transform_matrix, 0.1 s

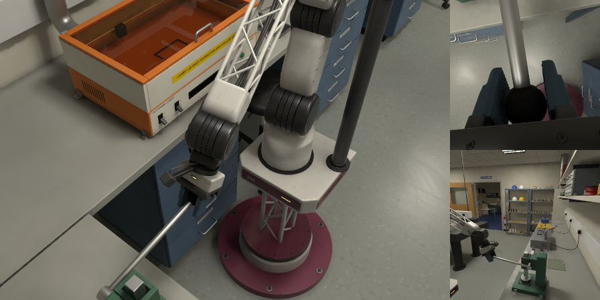R 635 90 1105, 43 0 -90, 0 -100 0, 36. Camera 1088 545 1984, -53 -42 -73, -62 78 0
matrix: 0.901 -0.003 0.434 0.635 -0.004 -1.000 0.001 0.090 0.434 -0.003 -0.901 1.105; gripper: 0.036

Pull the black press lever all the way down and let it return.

matrix: 0.904 -0.003 0.428 0.634 -0.004 -1.000 0.002 0.090 0.428 -0.003 -0.904 1.069; gripper: 0.000
